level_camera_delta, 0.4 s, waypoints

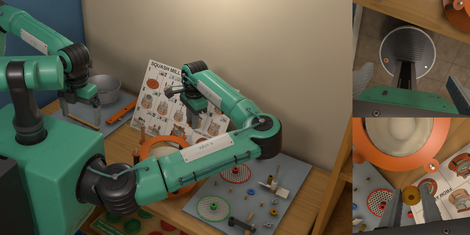R 82 902 1220, 0 100 0, -48 0 88, 27. L -276 780 1075, 1 100 1, 91 0 -42, 110. Base. Camera 1108, 2 58 81, 100 -3 0

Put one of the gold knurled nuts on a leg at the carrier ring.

R468495533500503500473 L500500500500500500500
